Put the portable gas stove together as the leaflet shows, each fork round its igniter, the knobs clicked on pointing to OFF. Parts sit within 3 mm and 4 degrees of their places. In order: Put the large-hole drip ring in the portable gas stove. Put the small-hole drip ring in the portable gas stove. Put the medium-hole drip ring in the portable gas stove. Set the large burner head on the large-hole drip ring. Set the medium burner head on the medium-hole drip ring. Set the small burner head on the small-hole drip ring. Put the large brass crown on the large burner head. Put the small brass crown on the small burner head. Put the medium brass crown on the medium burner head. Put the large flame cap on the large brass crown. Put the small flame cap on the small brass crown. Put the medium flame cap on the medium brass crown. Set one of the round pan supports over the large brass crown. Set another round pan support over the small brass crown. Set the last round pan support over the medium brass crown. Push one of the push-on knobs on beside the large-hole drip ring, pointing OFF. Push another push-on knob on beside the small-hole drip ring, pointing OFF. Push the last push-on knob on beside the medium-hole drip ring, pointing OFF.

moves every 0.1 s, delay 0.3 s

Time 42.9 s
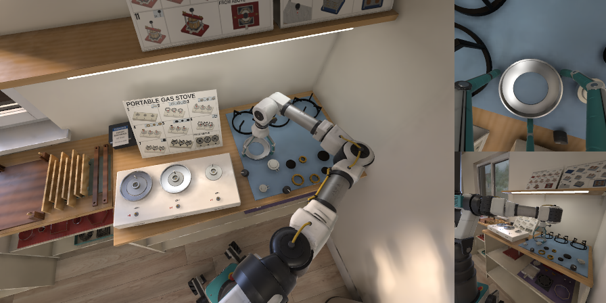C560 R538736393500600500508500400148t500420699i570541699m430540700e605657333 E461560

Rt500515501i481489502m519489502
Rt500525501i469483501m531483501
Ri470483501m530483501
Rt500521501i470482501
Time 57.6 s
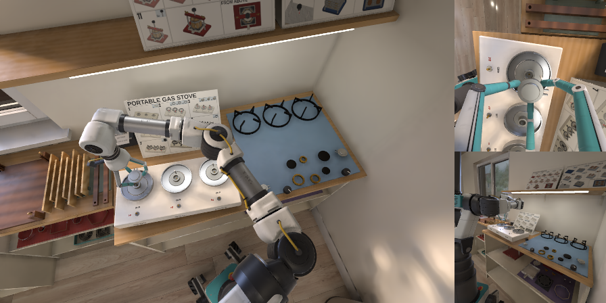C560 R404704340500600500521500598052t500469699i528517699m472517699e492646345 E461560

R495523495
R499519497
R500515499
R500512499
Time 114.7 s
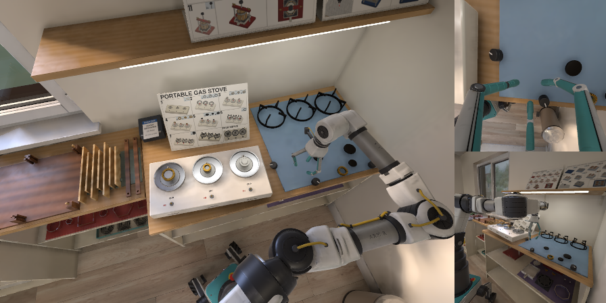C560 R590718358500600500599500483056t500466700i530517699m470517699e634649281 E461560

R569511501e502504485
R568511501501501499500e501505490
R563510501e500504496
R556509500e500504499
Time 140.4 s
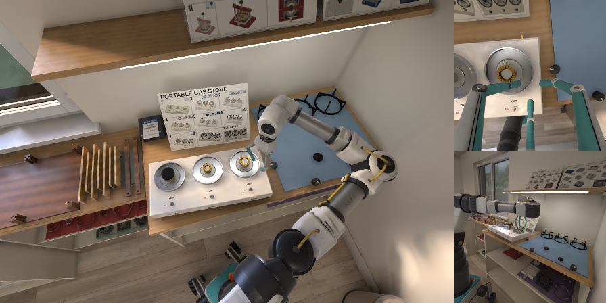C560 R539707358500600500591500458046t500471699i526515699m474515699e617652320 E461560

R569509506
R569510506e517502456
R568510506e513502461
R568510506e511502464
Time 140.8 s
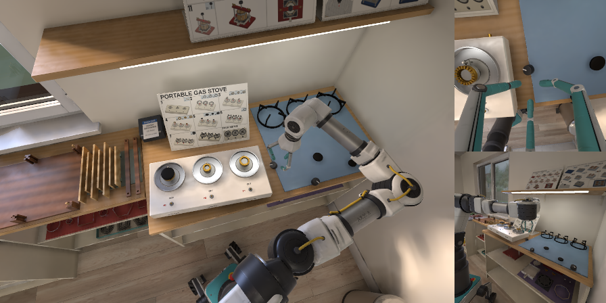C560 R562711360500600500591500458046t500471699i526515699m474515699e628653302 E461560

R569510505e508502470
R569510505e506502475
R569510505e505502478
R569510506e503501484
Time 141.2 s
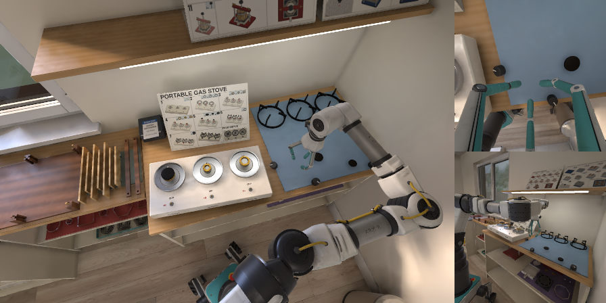C560 R586714362500600500591500458046t500471699i526515699m474515699e633653287 E461560

R569510506e502501489
R568510506e501502494
R568510506e500502500
R568510506e499502504
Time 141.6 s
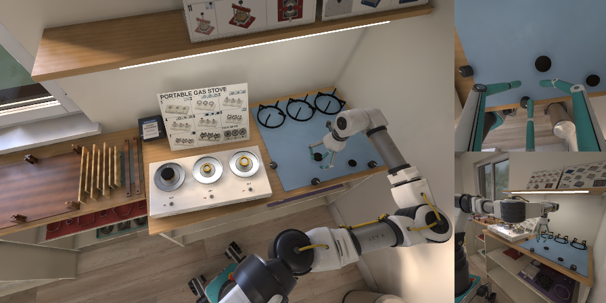C560 R609718365500600500591500458046t500471699i526515699m474515699e634654279 E461560

R568510506e499502508
R562509505e498502512
R554507504e497502513
R539505502e497503513
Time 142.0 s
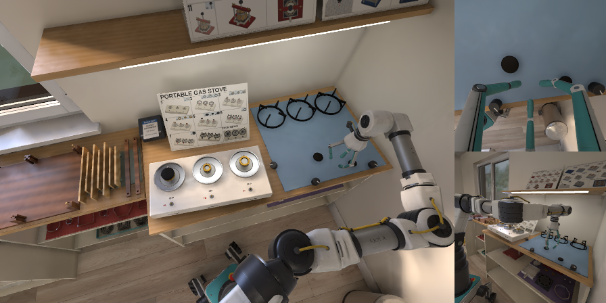C560 R633722367500600500591500458046t500471699i526515699m474515699e635654277 E461560

R526502502
R514500500
hold
hold
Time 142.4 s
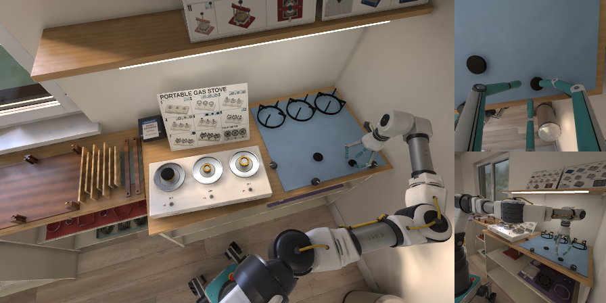C560 R652725368500600500591500458046t500471699i526515699m474515699e634654280 E461560

hold
hold
hold
R498499499
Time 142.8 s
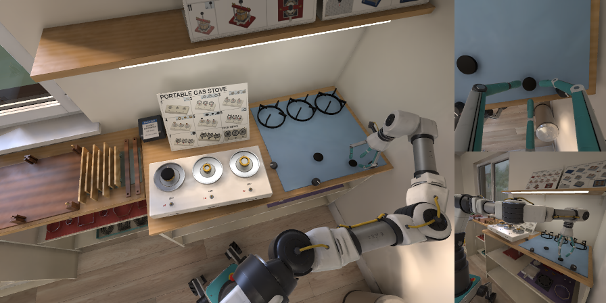C560 R656725369500600500591500458046t500471699i526515699m474515699e634654280 E461560

R497499500
hold
R498498500
hold
hold
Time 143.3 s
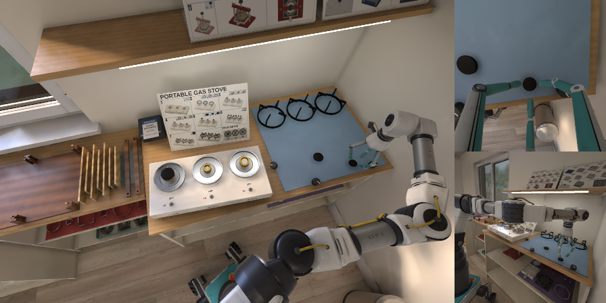C560 R656725369501600500591500458046t500471699i526515699m474515699e634654280 E461560

R499510499
R499521499500500501500
R499526499
R499523499
R499515499
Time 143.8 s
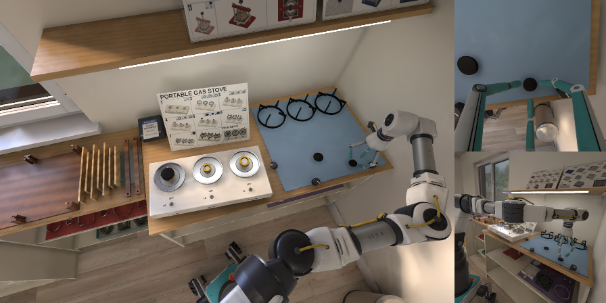C560 R656726369501600500591500458046t500471699i526515699m474515699e634654281 E461560

hold
hold
Rt500502500i498499500m501499500
Rt500507500i493496500m506496500
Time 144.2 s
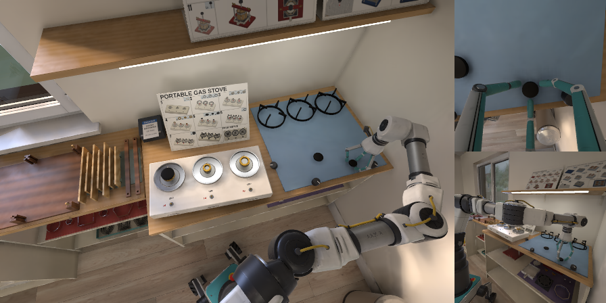C560 R656734369500600500591500458046t500471699i526515699m474515699e634656281 E461560

Rt500500501i499499500m501499500
Rt500504499i492495498m507496499
Rt500510497i486492496m513492496
Rt500517495i480488493m520488493
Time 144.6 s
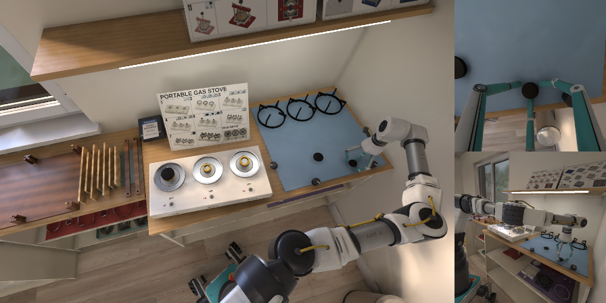C560 R656735369500600500591500458042t500474699i525514699m476514699e634657281 E461560

Rt500516496i480489493m520489493
Rt500515496
Rt500514496
Rm520488493
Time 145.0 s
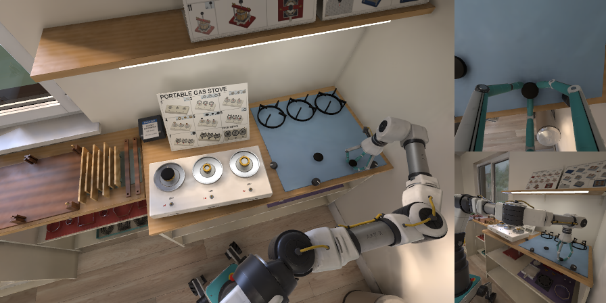C560 R656735369500600500591500458033t500477698i520511698m479512699e634657281 E461560

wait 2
R498486499
R494474498e500497505
R478468497
R460469495
R444475494
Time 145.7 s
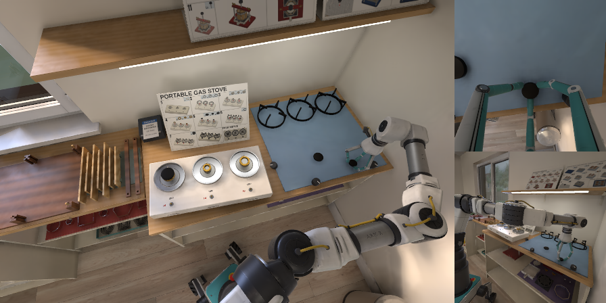C560 R656734369500600500591500458033t500478698i520511698m480512699e634656281 E461560

R436481493e501498495
R432485492e500501500
R431487492i480490493e499502504
R430487492e498501509
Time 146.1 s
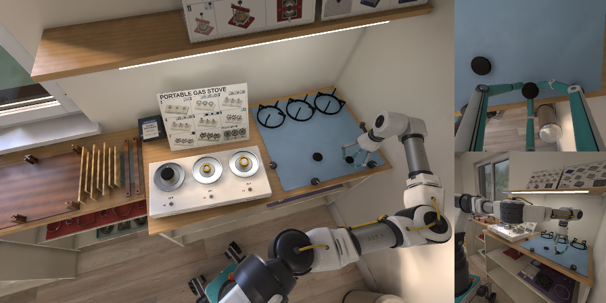C560 R644725369500600501591500458033t500478698i520511698m480512699e634654278 E461560

R430487493e498500511
R431487493e497500516
R431488492e496500520
R431488492e495500523
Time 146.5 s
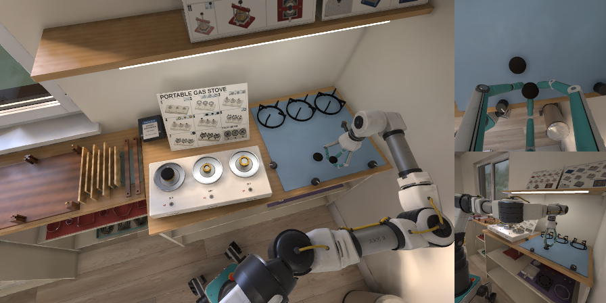C560 R622721366501600500591500458033t500478698i520511698m479512699e634654277 E461560

R430487493e493500528
R431487493e491498532
R431487492e488499537
R431487492e487499538
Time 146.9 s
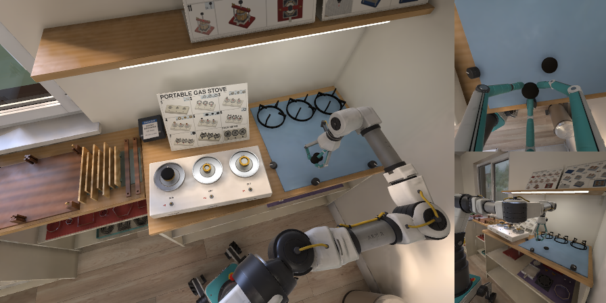C560 R598717365500600500591500458033t500478698i519511698m479512699e634654283 E461560

R431487492e484500542
R431488492e480499545
R431487492e476500548
R431488492
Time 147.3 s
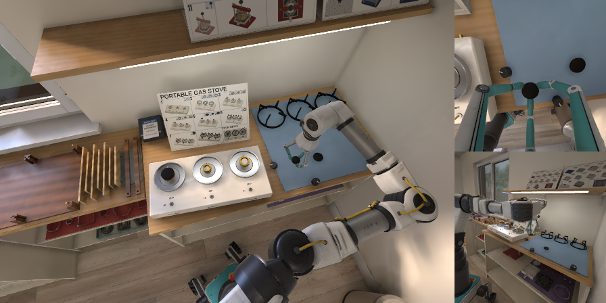C560 R575713363500600500591500458033t500478698i519511698m479512699e630653294 E461560

R431488492
R431489492
R431490492
R431491492i480490493m521489493
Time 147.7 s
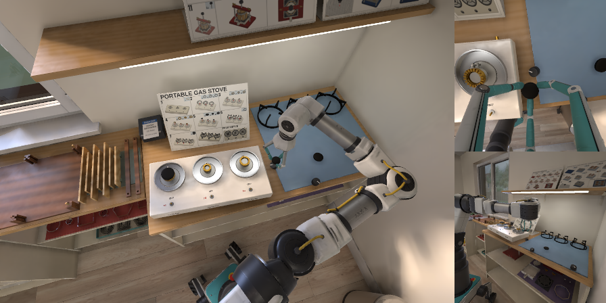C560 R551709361500600500591500458033t500478698i519511698m479512699e623653311 E461560

R431491492
R430492492
R430492492e444495541
R430493492e442495537
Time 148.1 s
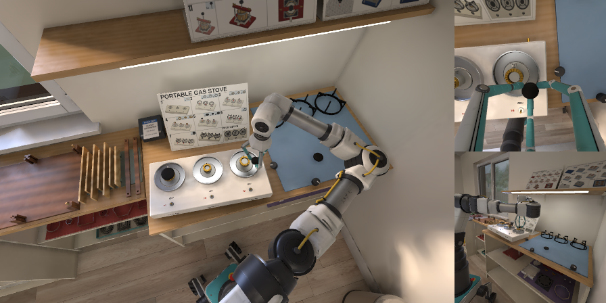C560 R528706359500600500591500458033t500478698i519511698m479512699e609652329 E461560

R431492491
R433493491
R437493492
R448494494
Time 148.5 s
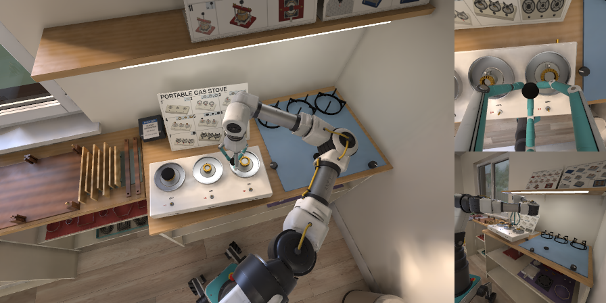C560 R504704357500600500591500458033t500478698i520511698m480512699e589651345 E461560

R461495495
R478497496
hold
hold
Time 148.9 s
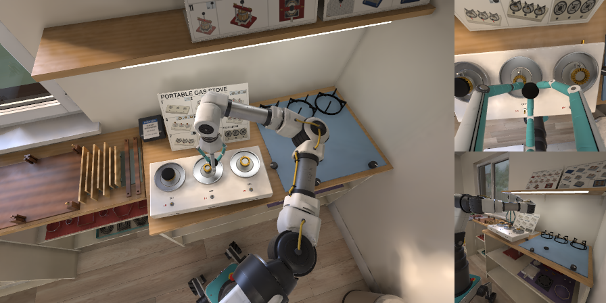C560 R483702355500600500591500458033t500478698i520511698m480512699e569650354 E461560

hold
hold
hold
Rt500513497i479491493
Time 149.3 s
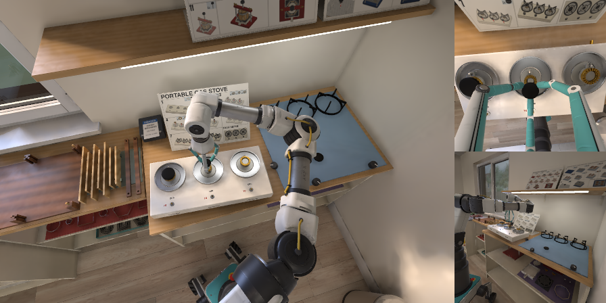C560 R478701354500600500591500458033t500478698i520511698m480512699e564650356 E461560

R501499498
hold
hold
hold
hold
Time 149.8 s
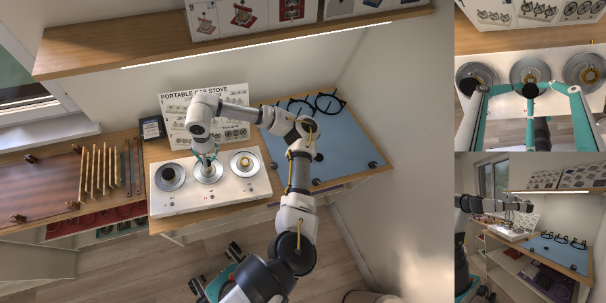C560 R478702354500600500591500458033t500478698i519512698m479512699e564650355 E461560

R499508500
R498518501
R498525502500500499500
R499526502
R499521500
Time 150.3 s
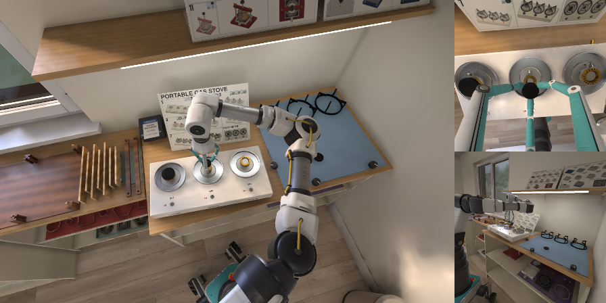C560 R478703355500600500591500458033t500478698i519512698m479512699e564650356 E461560

R500515499i479489493m522490493
R500508498
hold
hold
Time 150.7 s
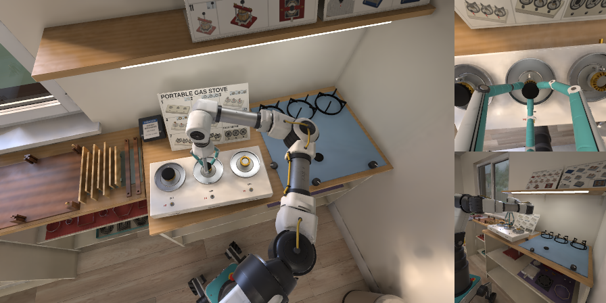C560 R477711355501600500591499458033t500478698i519512698m479512699e564654355 E461560

R500499499
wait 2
Rt500506499i489495497m511494497
Rt500499500i500500501m500500501
Ri501500500m499500500
Rt500499500i501501500m499501500
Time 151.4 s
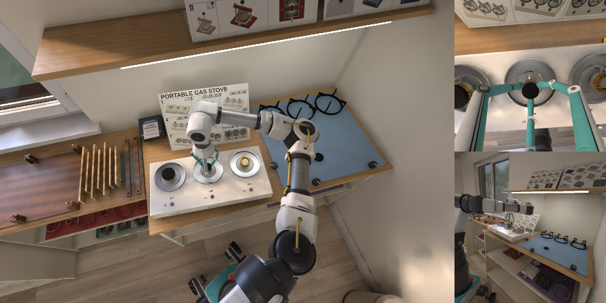C560 R477713356500600500591500458036t500477699i521512699m479513699e565654355 E461560

Rt500498499i501501499m499501499
Rt500497500i502501500m498501500
Ri502501500m498501500
Rt500498500i502501500
R500492498t500498500i502501500
R500481498t500498501m499500501
R509472500t500493501i506503500m494502500e510487497
R525470503i506503501e525488493
R544476507m496502500
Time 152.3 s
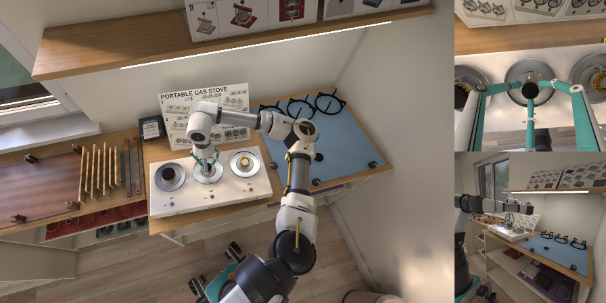C560 R477713355500600500591499458043t500472698i524514699m476515699e565654355 E461560

R558488508
R565497510
R568502510
R569504510
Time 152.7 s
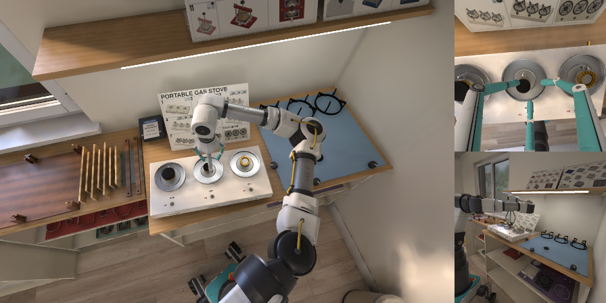C560 R484704357500600500591500458055t500466699i530517700m470517699e571651354 E461560

R568504510
R568504510
R568505510
R568506510
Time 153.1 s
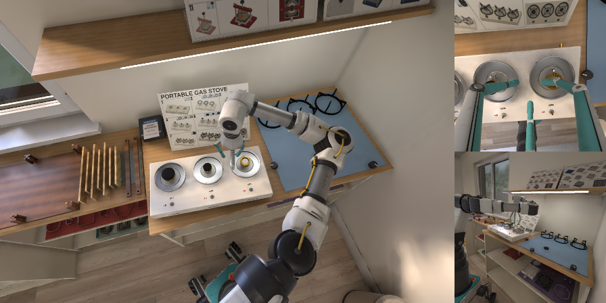C560 R507704360500600500591500458056t500466699i530517700m470517699e592652344 E461560

R568507510
R568509510
R567511510e535500454
R567512510e530502456
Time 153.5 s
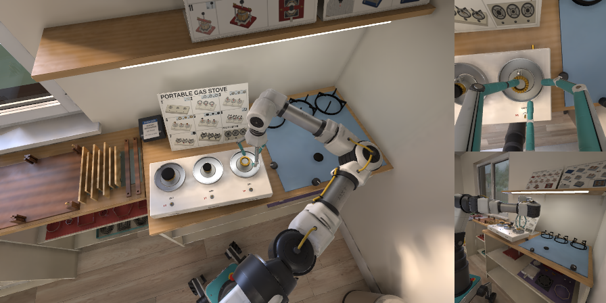C560 R530707364500600500591500458056t500466699i530517700m470517699e610653329 E461560

R566514509
R566515509
R567516510
R567516510e516501466
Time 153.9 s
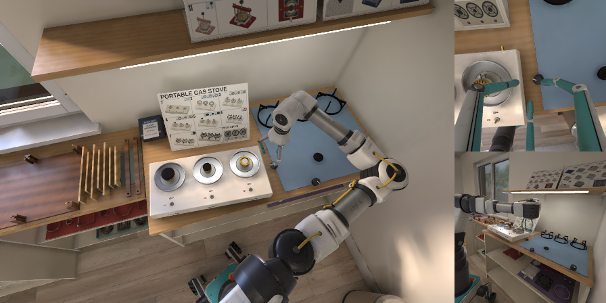C560 R553711368500600500591500458056t500466699i530517700m470517699e622652313 E461560

R567516510e512502472
R566516510e510502475
R566516510e507501481
R565515509e506501483
